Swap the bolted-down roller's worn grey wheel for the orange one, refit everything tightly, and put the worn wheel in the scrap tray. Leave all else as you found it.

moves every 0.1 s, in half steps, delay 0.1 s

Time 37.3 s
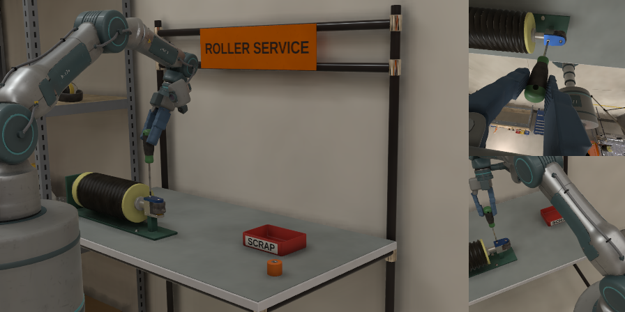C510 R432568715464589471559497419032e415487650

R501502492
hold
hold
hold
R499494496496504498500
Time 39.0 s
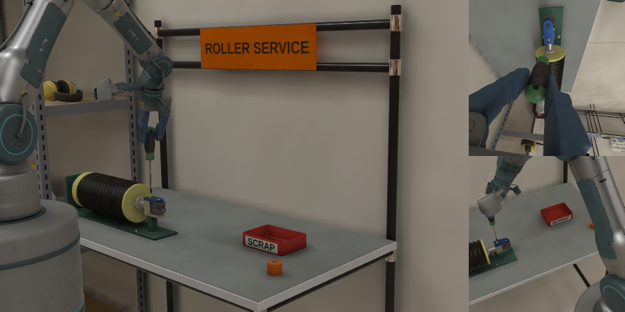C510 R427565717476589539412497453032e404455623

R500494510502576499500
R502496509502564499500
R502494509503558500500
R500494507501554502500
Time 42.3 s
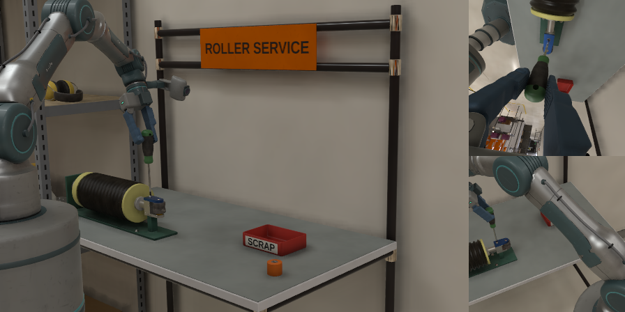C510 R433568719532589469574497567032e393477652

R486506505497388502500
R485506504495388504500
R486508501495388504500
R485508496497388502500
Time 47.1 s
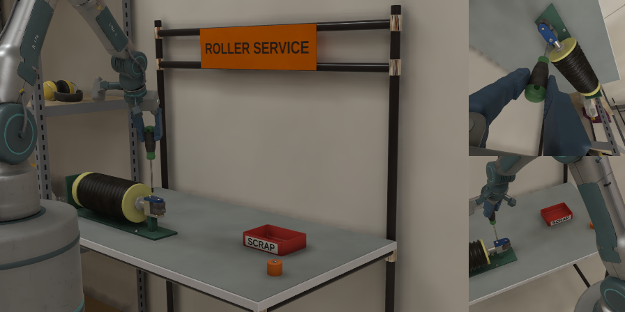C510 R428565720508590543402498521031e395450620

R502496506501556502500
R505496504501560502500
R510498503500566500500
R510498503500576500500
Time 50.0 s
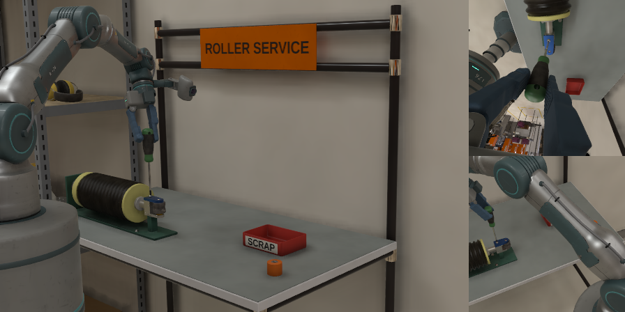C510 R434567719519590461590500544031e398484655

R491504494502430499500
R490506500500406500500
R490506503497392502500
R490506503495390504500
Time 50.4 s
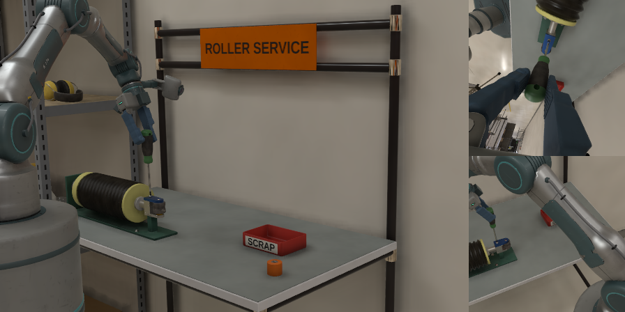C510 R433568719537590476560497580031e391473649

R488506501497388502500
R486508501497388502500
R484508499497390502500
R484508499495394504500
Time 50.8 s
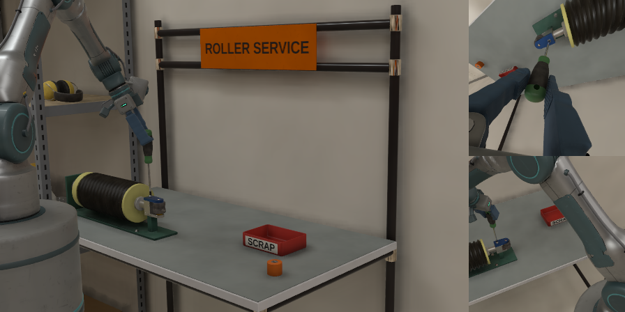C510 R431568721544589509483498599031e387459635

R486506495497406502500
R488506494498420501500
R491506494498430501500
R492504496497438500500
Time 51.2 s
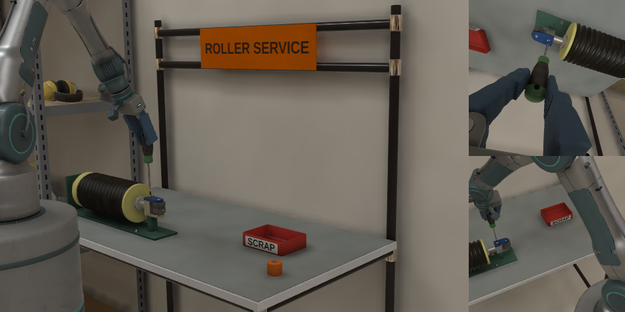C510 R428568721529589534424499565031e390453625

R495504494499444498500
R497504492499446498500
R498504491500446500500
R500504490499444498500
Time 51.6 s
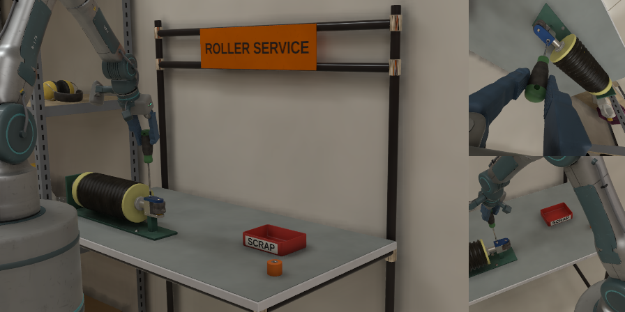C510 R426568721511590543404500527031e393451622

R502504489498440497500
R502506489498430497500
R505506486498414497500
R506506485498400497500
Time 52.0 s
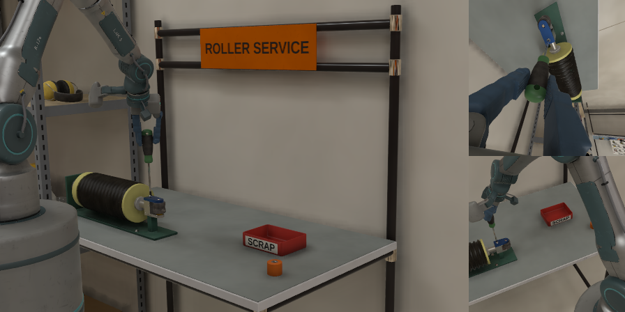C510 R426568719491590544402499482031e399453622

R508506487499392498500
R509506488499388498500
R510506490500388497500
R513506490502388496500
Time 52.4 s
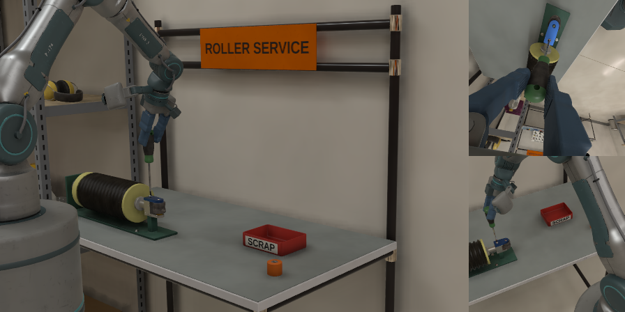C510 R427568716463590525442499418031e409461629

R514506492502388496500
R514506495502392496500
R514506495503398498500
R511506494503410498500
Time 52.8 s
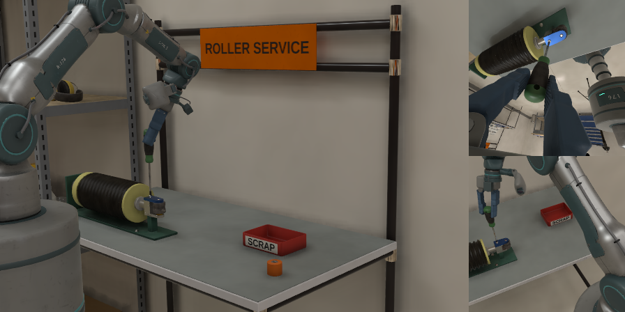C510 R430568715456589491519499402031e415477643

R510504493503436498500
R506504491502460496500
R503504490500482497500
hold
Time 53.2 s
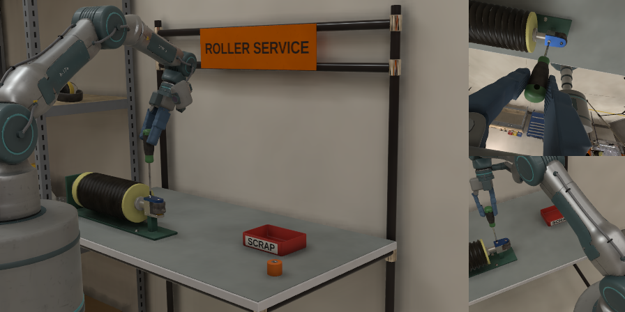C510 R432568715465590473563501422031e414484649

hold
R501494494498502497500
R498486494498512497500
R495482494498540497500
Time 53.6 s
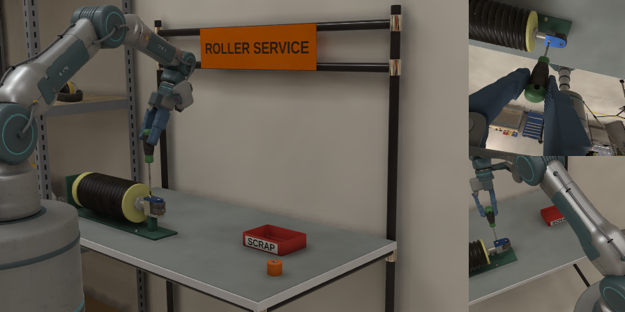C510 R432567714466590473564502423031e414484649

R491484492499570498500
R488488494501596502500
R486492498501612502500
R486494501501618502500
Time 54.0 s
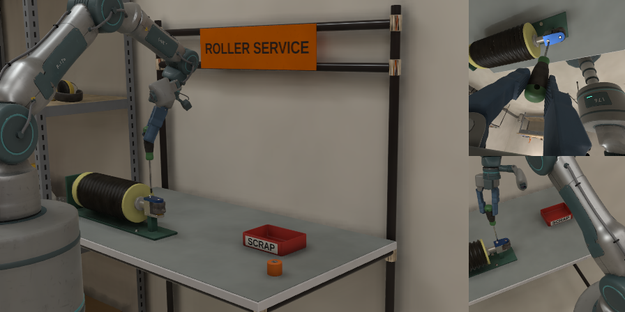C510 R431565714457590494513500401031e414475641

R486496505501618502500
R489496508501616502500
R491496512501616502500
R494494512500612500500
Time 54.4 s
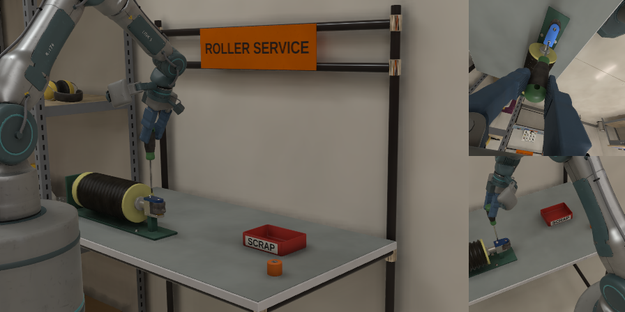C510 R428565715467590529433500425031e409460627

R496494511500606500500
R498494511503592500500
R500496510503578500500
R502496509501570502500
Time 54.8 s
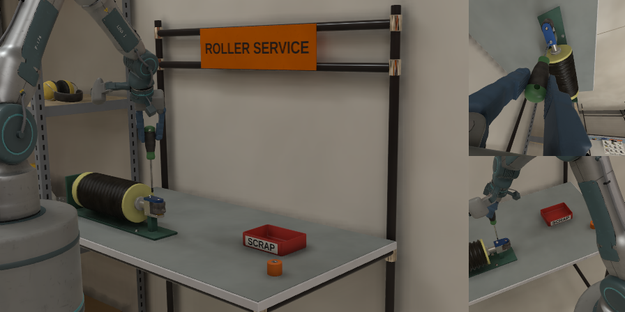C510 R428565718495590544401500490031e399452620

R502496509500564500500
R503494508502560499500
R502494506503558500500
R504496505501560502500
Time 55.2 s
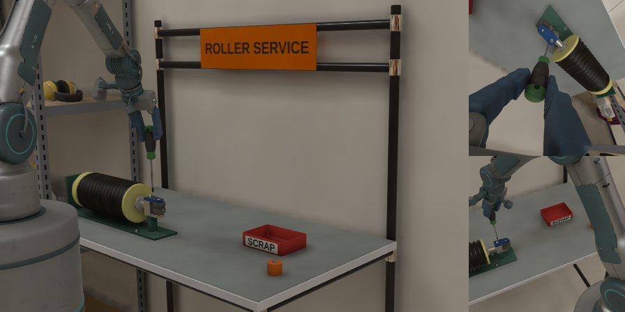C510 R429565720515590541406500535031e393451620

R507498502501564502500
R510498503500568500500
R511498502500578500500
R514498502500596500500
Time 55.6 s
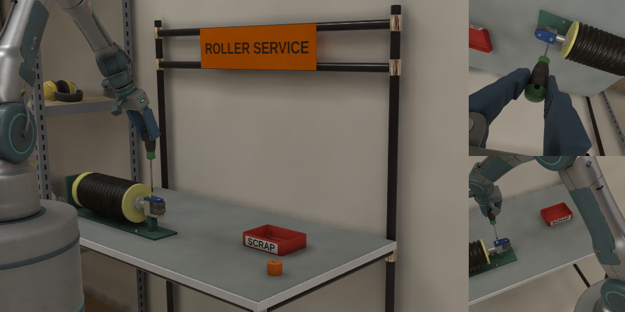C510 R431565721532590529433500575031e390452625

R518498501500608500500
R520498497500614500500
R521498492500618497500
R518498487500618497500
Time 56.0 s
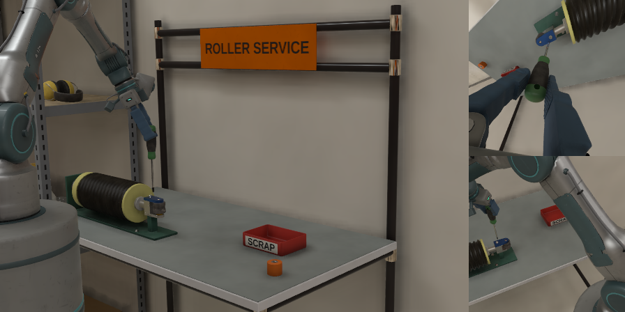C510 R434565722542591497507500600031e389461637

R515498484499614498500
R512498483500608500500
R510498483500592500500
R505498486500564500500
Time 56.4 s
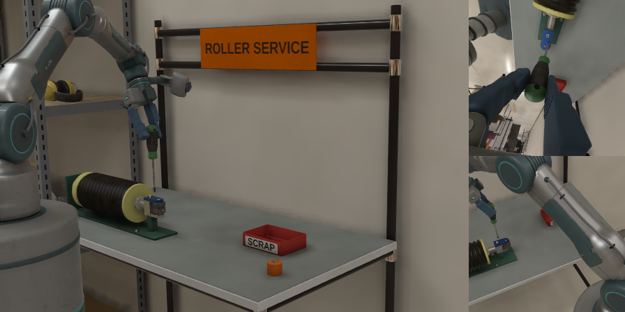C510 R437565719528590467577499563031e395476650

R503498490500536500500
R498498494500516500500
hold
hold
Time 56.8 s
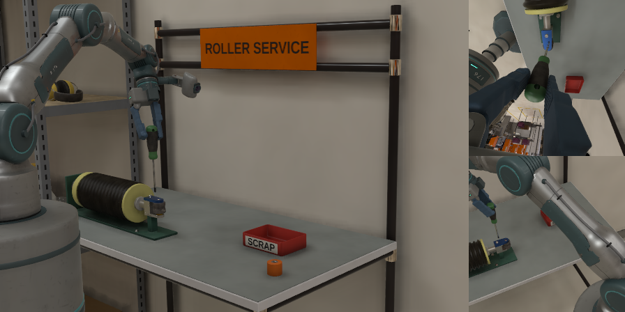C510 R437565718519590461590499543031e399482654

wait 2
R488500501498500501500
R477506502
R480510503
R489510498501498502500
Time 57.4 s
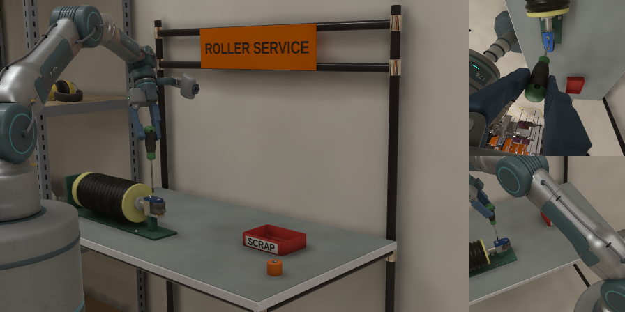C510 R435566719519590461590500543031e399483655

R496510495501482502500
R495508494501460502500
R491504494500430500500
R490504497498406501500
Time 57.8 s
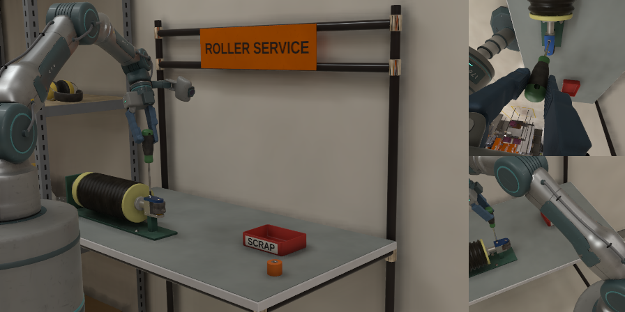C510 R434568719524590465583500555031e396480653

R490506503496392501500
R490506503494390502500
R487506502494390502500
R487508500495390504500
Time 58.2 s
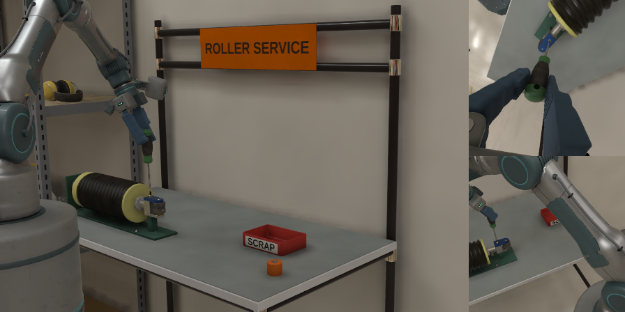C510 R432567720544590491525498597031e389466643

R486508498495388504500
R485508496497392502500
R486506495496404501500
R488506494496418501500
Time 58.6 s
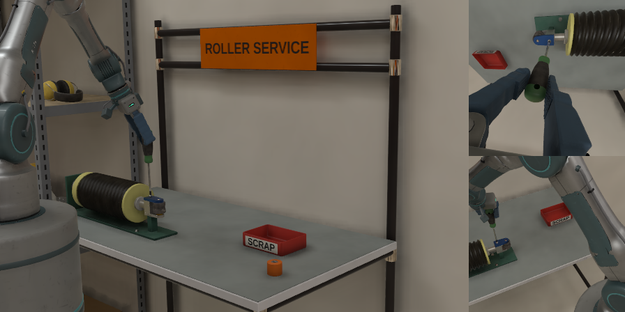C510 R429568721538589524447500585031e388455629

R491506494496430501500
R492504493498438501500
R494504492497444500500
R496504491499446498500
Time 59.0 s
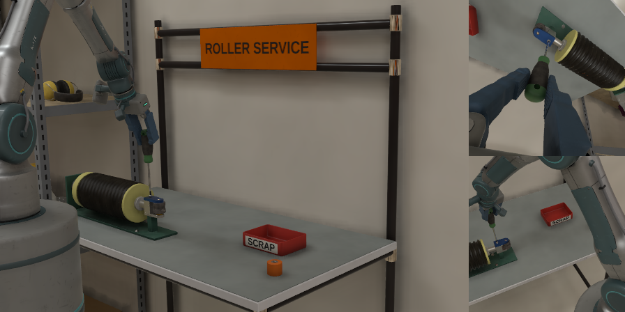C510 R427568721520590539411500545031e391452623

R497504490499446498500
R500504490499442498500
R502504489496438498500
R502506489498432497500
